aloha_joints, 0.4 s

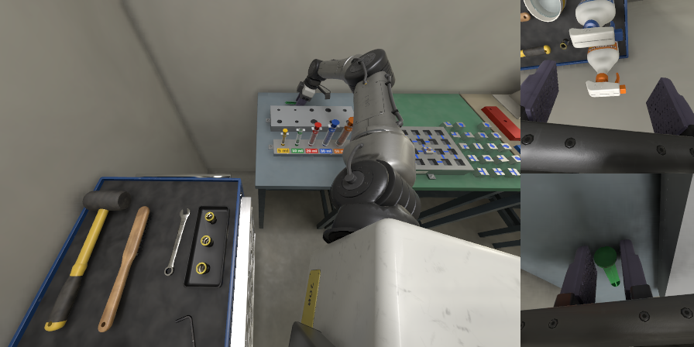R joints 35 93 -81 46 147 -56 -78, 238 -861 18, 29 5 -96, -18 98 0, 28. L joints -4 134 29 100 138 -99 27, 378 366 500, 0 0 -100, 0 100 0, 94. Torso joints 332. Base. Head -71 60. Camera 182 -63 605, 16 -48 -86, -95 -32 0
[-0.068, 2.338, 0.499, 1.746, 2.406, -1.731, 0.476, 1.00, 0.613, 1.626, -1.419, 0.799, 2.562, -0.977, -1.359, 0.29, 0.332, 0.000, 0.000, 0.000, -1.241, 1.040]

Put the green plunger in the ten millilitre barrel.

[-0.068, 2.338, 0.499, 1.746, 2.406, -1.730, 0.477, 1.00, 0.616, 1.634, -1.412, 0.808, 2.551, -0.980, -1.351, 0.15, 0.332, 0.000, 0.000, 0.000, -1.239, 1.040]
